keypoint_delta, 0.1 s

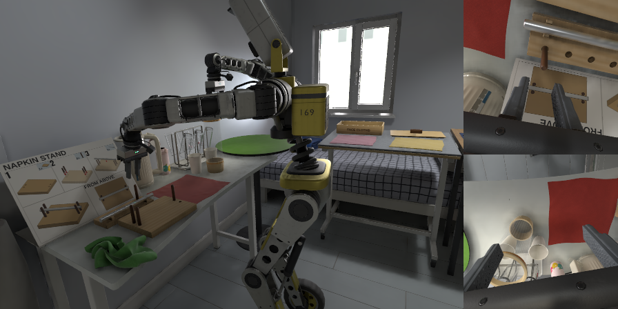R -78 133 1279, 0 100 0, -38 0 -92, 110. L -428 353 1041, -20 97 13, -54 0 -84, 32. Base. Camera 1240, -2 28 96, 100 7 0

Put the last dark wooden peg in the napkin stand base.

R500500500 L501501500500499499500499499 B500500500
